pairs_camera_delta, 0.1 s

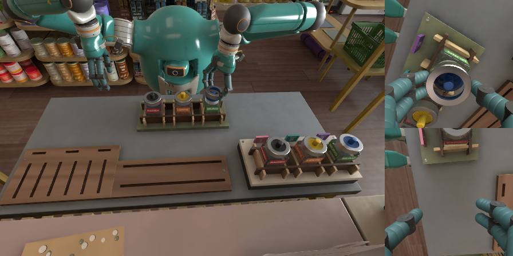R -282 -167 658, -3 63 78, 5 78 -63, 74, tips 0 -46 145, 12 45 147, -12 45 147. L 79 -132 706, -17 67 72, 52 68 -52, 54, tips 0 36 145, 12 -35 146, -12 -34 146. Base. Camera 595, 4 -63 -77

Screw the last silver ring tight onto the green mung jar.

R: position x=+0 y=+0 z=+0 grip=+1 thumb thumb_x=+0 thumb_y=+0 thumb_z=+0 index index_x=+0 index_y=+0 index_z=+0 middle middle_x=+0 middle_y=+0 middle_z=+0 | L: position x=+0 y=+1 z=+2 rotation rx=+0.0 ry=+0.0 rz=+0.1 grip=-14 thumb thumb_x=+0 thumb_y=-22 thumb_z=-6 index index_x=+0 index_y=+19 index_z=-4 middle middle_x=+0 middle_y=+17 middle_z=-4 | base forward=+0 left=+0 turn_left=+0.0
